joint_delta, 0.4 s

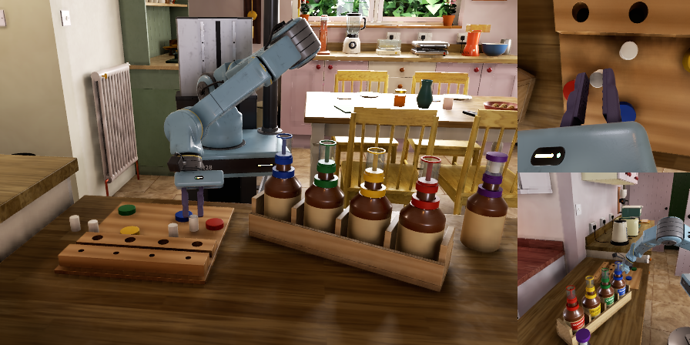R joints -32 64 -65 122 101 66 59, 585 -96 57, 56 -1 -83, -2 -100 0, 19. Torso joints 469. Base. Camera 1453 -63 464, -93 13 -35, 13 99 1

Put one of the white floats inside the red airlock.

R449441454486418467587497 T501 B500500500
